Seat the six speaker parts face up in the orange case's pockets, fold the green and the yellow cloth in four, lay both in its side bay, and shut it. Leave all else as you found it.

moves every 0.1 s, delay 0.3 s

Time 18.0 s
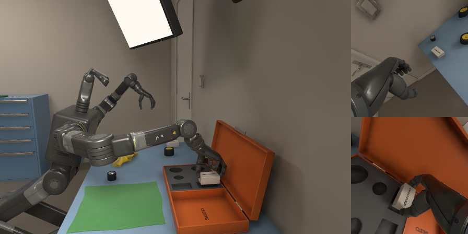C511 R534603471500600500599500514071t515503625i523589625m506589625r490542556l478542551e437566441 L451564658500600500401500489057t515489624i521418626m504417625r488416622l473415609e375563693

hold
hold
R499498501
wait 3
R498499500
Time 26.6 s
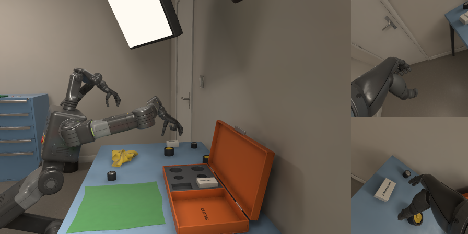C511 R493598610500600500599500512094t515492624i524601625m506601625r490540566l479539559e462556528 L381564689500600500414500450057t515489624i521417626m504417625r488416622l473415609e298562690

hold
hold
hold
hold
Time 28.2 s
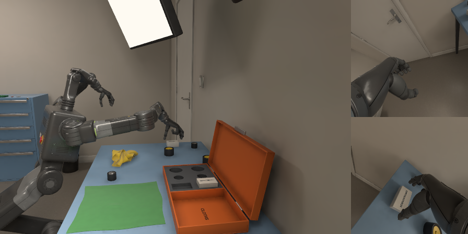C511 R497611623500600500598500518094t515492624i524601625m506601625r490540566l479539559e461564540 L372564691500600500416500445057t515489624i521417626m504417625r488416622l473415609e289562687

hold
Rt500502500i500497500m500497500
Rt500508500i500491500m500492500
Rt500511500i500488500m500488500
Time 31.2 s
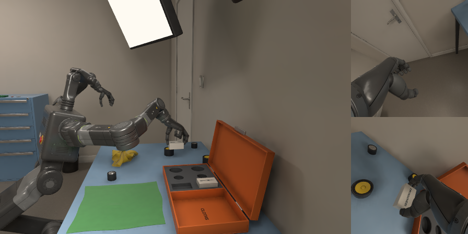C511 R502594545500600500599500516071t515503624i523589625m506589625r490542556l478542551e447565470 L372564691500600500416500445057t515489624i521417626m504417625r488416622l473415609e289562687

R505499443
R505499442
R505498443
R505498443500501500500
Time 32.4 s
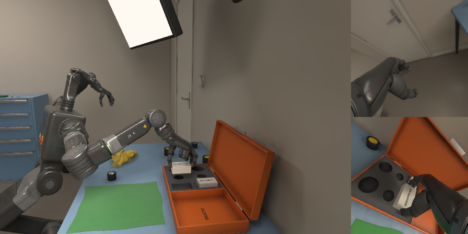C511 R506595473500600500599500514071t515503624i523589625m506589625r490542556l478542551e416579444 L372564690500600500416500445057t515489624i521417626m504417625r488416622l473415609e289562687

R499513499t502518500m499491499r500501500
hold
R499499501
hold
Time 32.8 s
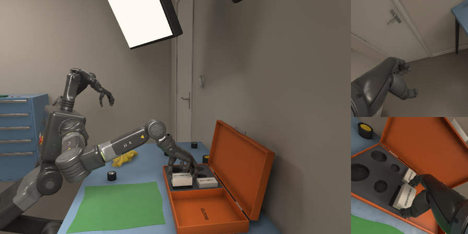C511 R506603467500600500599500514071t515503625i523589625m506589625r490542556l478542551e412581443 L372564690500600500416500445057t515489624i521417626m504417625r488416622l473415609e289563687

hold
R500499502
R501500504
R501501505
R500501504
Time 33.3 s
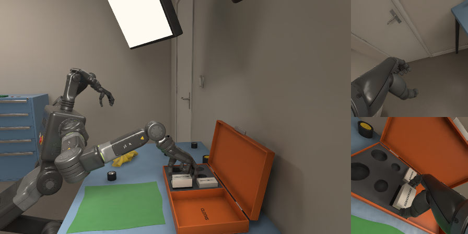C511 R506604467500600500599500514071t516503625i523589625m506589625r490543556l478542551e412581443 L372564690500600500416500445057t515489624i521417626m504417625r488416622l473415609e289563687

R500502502
R499503501t500518499i500491500
R499504500
R499504500
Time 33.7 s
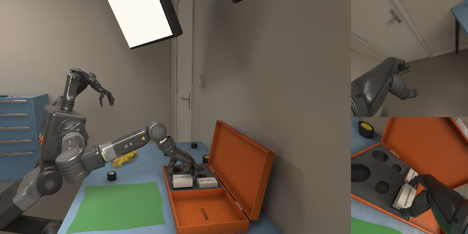C511 R507605469500600500599500514071t516503625i523589625m506589625r490543556l478542551e412581443 L372564690500600500416500445057t515489624i521417626m504417625r488416622l473415609e289563687

R499504500
R499504500
R499504500
R499503500
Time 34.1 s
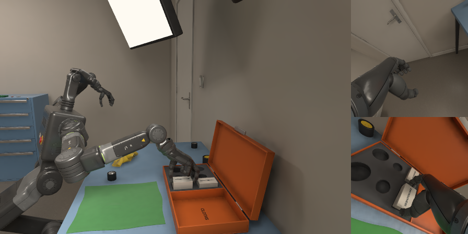C511 R507607469500600500599500514071t516503624i523589625m506589625r490543556l478542551e412581443 L372564690500600500416500445057t515489624i521417626m504417625r488416622l473415609e289563687

R499503500
R499503500
R499502500t499518500m501492500
hold
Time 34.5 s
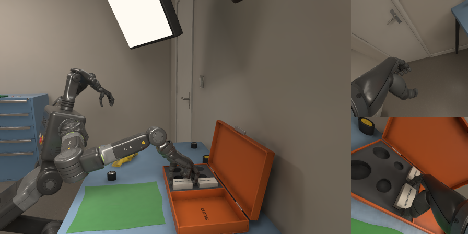C511 R507609469500600500599500514071t516503624i523589625m506589625r490543556l478542551e411581442 L372564690500600500416500445057t515489624i521417626m504417625r488416622l473415609e289563687

hold
Rt500509500i500496500m500496499
Rt501500500i499500500m499500500
Rt501499500i500501500m499501500
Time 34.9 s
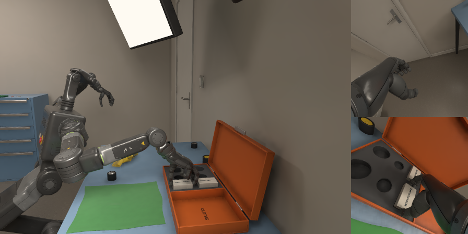C511 R507610469500600500599500514071t515503624i524589625m506589625r490543556l478542551e411581442 L372564690500600500416500445057t515489624i521417626m504417625r488416622l473415609e289563687

Rt501498500i500502500m500501500
Ri500502500m500502500
Rt500498500i500503500m500503500
Rt500496500i500505500m500505500r500498503l501498502
Rm500505500r500497504l500499503
Rm500503500r500498506l501498506
Rl500499504
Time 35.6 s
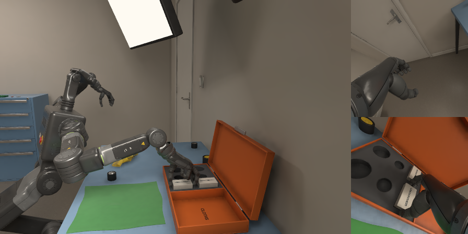C511 R507610469500600500599500514077t515500624i524592625m506592625r490543556l478542551e411581442 L372564690500600500416500445057t515489624i521417626m504417625r488416622l473415609e289563687

R499491501t500497500
R499476502t499496500r500500502l500500502
R501467512t500506500i500494500m500494500r500500504l501499503
R503468528t500512500i500488500m500488500
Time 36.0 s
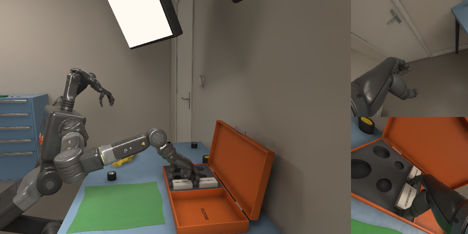C511 R507610469500600500599500514082t515499624i524596625m506597625r490540562l479540556e411581442 L372564690500600500416500445057t515489624i521417626m504417625r488416622l473415609e289563687

R505478543i500488500m500488500
R506490552t500503500i500495500m500495500
R507498556t500504500i500498500m500497500
R507501555i500498500r500500499
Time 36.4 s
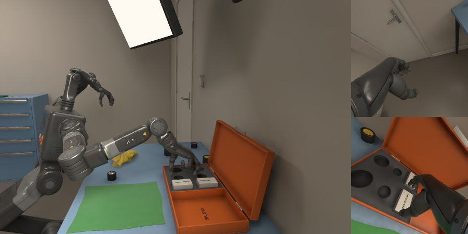C511 R508599474500600500599500514073t515503625i524590625m506591625r490540566l479539559e416579444 L372564690500600500416500445057t515489624i521417626m504417625r488416622l473415609e289563687

R507501555t500501500i500499500r499500500
R506500555t500501500i500498500m500499500
R506500556i501500500e529488525
R506500555i500501500e528486527
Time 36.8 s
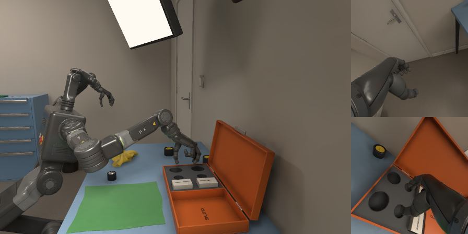C511 R512598497500600500599500514060t515509625i524584625m506584625r490540566l479539559e427574450 L372564690500600500416500445057t515489624i521417626m504417625r488416622l473415609e289563687

R507500554i500501500r501500500e527486530
R507501554e527488534
R507501554e525489536
R506500554
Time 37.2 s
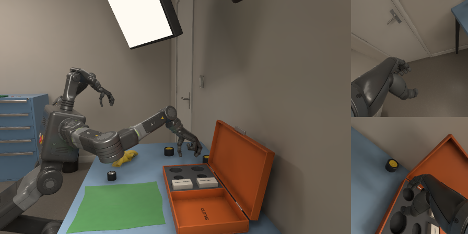C511 R517598523500600500599500514058t515510625i524583625m506583625r489540566l479539560e443568464 L372564691500600500416500445057t515489624i521417626m504417625r488416622l473415609e289562687

R506500554
R506500555
R506501554
R506501555
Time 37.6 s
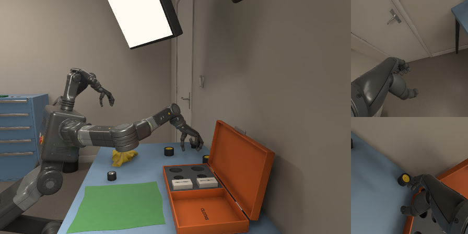C511 R520599543499600500599501514059t515510625i524584625m506583625r490540566l479539560e451564476 L372564691500600500416500445057t515489624i521417626m504417625r488416622l473415609e289562687

R507501554e511493550
R507500555
R507500554
R506501554
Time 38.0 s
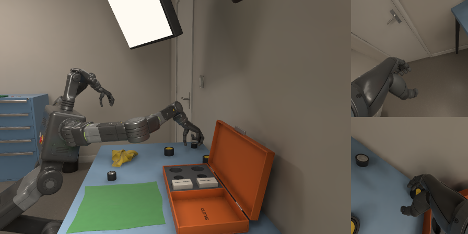C511 R524600567499600499599501514059t515510625i524584625m506583625r490540566l479539560e460562495 L372564691500600500416500445057t515489624i521417626m504417625r488416622l473415609e289562687

R506501554
R507500554501500499500
R506500550
R505500542
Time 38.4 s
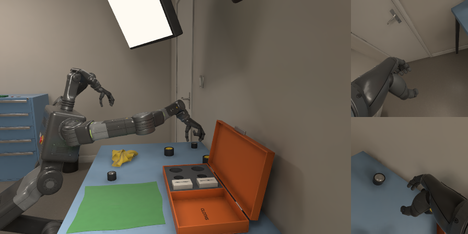C511 R529601590499600499599501514059t515510625i524584625m506583625r490540566l479539560e463560519 L372564691500600500416500445057t515489624i521417626m504417625r488416622l473415609e289563687

R504500528
R502500511
R501499500
hold
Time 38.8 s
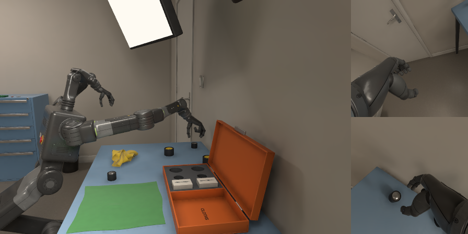C511 R532601611499600500599501514058t515510625i524584625m506583625r490540566l479539560e459562545 L372564691500600500416500445057t515489624i521417626m504417625r488416622l473415609e289563687

hold
R497509498
R496519497
R497524496e505509493
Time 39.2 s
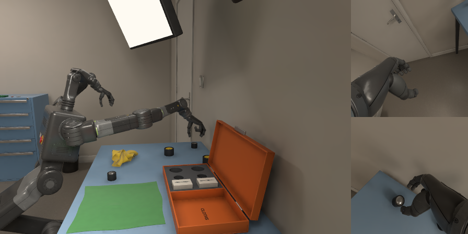C511 R533602615500600500599500514058t515510625i524584625m506583625r490540566l479539560e457562551 L372564691500600500416500445057t515489624i521417626m504417625r488416622l473415609e289563687

R498523497
R499518498
R499514499
R499507499
